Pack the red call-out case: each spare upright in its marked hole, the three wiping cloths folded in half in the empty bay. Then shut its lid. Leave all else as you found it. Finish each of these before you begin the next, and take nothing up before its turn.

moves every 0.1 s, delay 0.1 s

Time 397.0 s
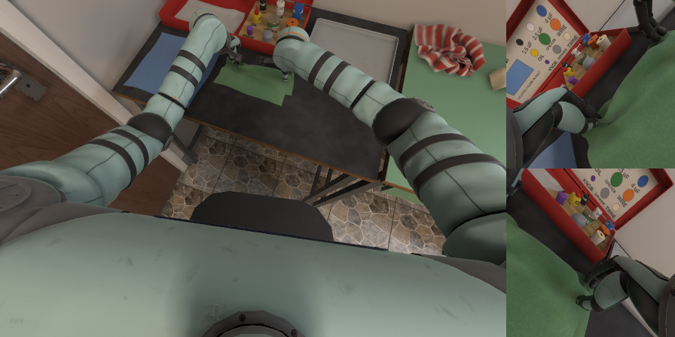C572 R523634370500600500536500593024t512521604i518557606m504557605e564582291 L480634383500600500463500407000t510462603i519457606m504447604e437598297 E508566

R500501498
R500501498
R501501499
R501502499
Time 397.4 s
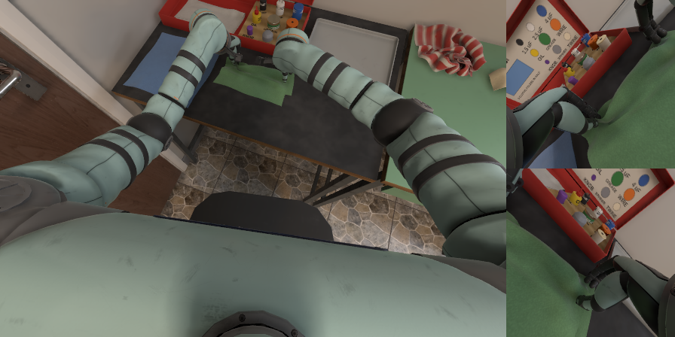C572 R523635370500600500536500593024t512521604i518557606m504557605e564582291 L480634383500600500463500407000t510462603i519457606m504447604e437598297 E508566

Rt500501500
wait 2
Rt500505500i500494500m500495500
hold
R501502500t500506500i500494500
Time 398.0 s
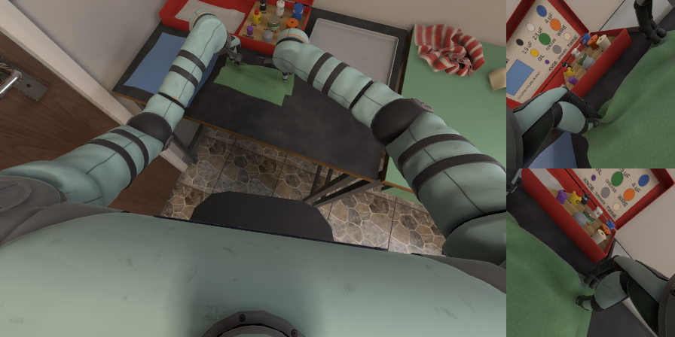C572 R523635371500600500536500593023t512521605i518556606m504557605e564582291 L480634383500600500463500407000t510462603i519457606m504447604e437598297 E508566

R501502500t500506500i500497499m500495500
R501502499t500506500m500495500
R501502499t500506500m500495500
R501502500t500508499m500494500
